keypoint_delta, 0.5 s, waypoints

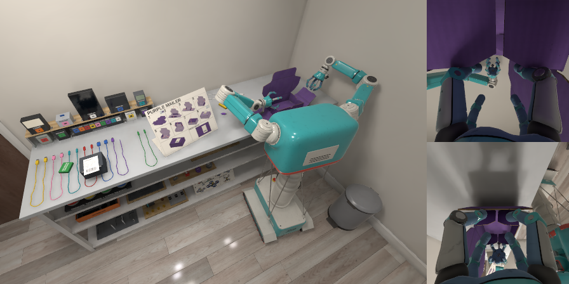R 746 840 1360, -39 91 -16, -31 -30 -90, 47, tips 0 -33 122, 27 0 121, 0 27 121, -27 0 121. L 461 864 1241, 88 11 46, -39 72 57, 74, tips 0 44 123, 43 0 123, 0 -44 123, -44 0 123. Base. Camera 973, 0 73 69, 100 0 0

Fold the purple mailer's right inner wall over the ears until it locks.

R562580534452482482461459478t500501501i504500502m500504501r496500501 L499512499499505503503496498t500505500i516500498m500500500r499500500 B500500500
